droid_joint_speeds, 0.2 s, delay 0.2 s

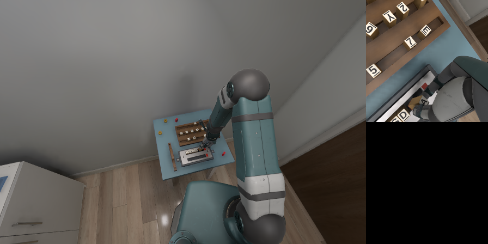R joints -21 50 120 13 75, 402 168 57, -38 48 -79, 44 -66 -61, 2, tips 15 34 124, 16 58 125, 7 44 63. Torso joints 760. Base. Head 14 56. Camera 9 191 899, 54 14 -83, 25 -97 0

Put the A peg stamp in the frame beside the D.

[-0.01, 0.04, -0.07, 0.13, 0.19, 1.00, -0.003, -0.021, 0.009, -0.005, 0.028, 0.016, 0.000, 0.005, 0.001, 0.000, 0.000, 0.000, 0.00, 0.00, 0.00]
